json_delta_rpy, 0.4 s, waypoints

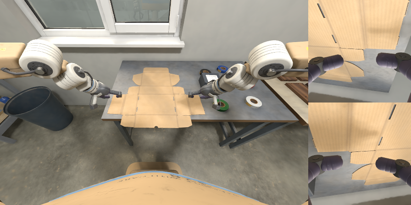R 462 -226 118, 41 21 -89, -8 98 19, 40, tips 0 -29 130, 0 28 131. L 463 215 120, 41 -21 -89, 10 98 -19, 40, tips 0 29 130, 0 -28 130. Base. Head 0 52. Camera 101 0 537, 61 0 -79, 0 -100 0

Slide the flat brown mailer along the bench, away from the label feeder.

{"right": {"position": {"x": 151.4, "y": -5.9, "z": -65.2}, "rotation": {"roll": -0.1, "pitch": -0.4, "yaw": 0.1}, "thumb": {"thumb_x": 0.0, "thumb_y": 0.2, "thumb_z": -0.1}, "index": {"index_x": 0.0, "index_y": 0.3, "index_z": 0.1}}, "left": {"position": {"x": 153.1, "y": -5.0, "z": -65.1}, "rotation": {"roll": 0.0, "pitch": -1.6, "yaw": -0.1}, "grip": 0.32, "thumb": {"thumb_x": 0.0, "thumb_y": 0.1, "thumb_z": 0.0}, "index": {"index_x": 0.0, "index_y": -0.7, "index_z": 0.0}}, "base": {"forward": 0.1, "left": 0.2, "turn_left": 0.0}, "head": {"pan": 0.0, "tilt": -0.2}}
